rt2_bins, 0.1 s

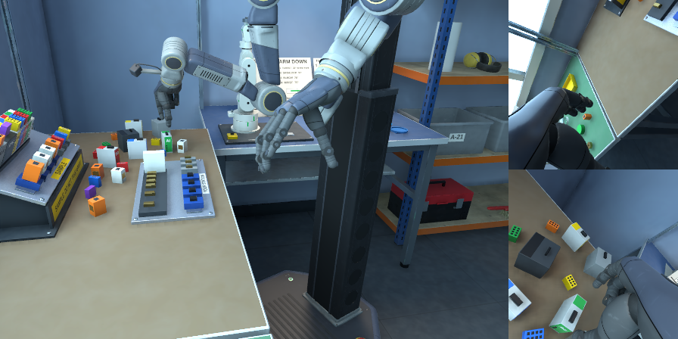R 315 -384 903, -2 0 -100, -12 -99 0, 44, tips 15 6 124, 14 86 126, 6 44 74, -10 40 66, -21 39 60. L 341 280 1003, 15 36 -92, -92 38 0, 96, tips 15 12 123, 21 -106 124, 4 -106 125, -13 -107 122, -28 -104 102. Base. Camera 727 716 1244, -52 -75 -40, -83 56 3

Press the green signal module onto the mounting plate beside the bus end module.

0 128 128 123 128 127 122 138 128 128 128 128 128 128 128 128 128 128 128 128 128 128 128 128 128 128 128 128 128 0 128 128 128 128 128 128 128 128 128 128 128 128 128 128 128 128 128 128
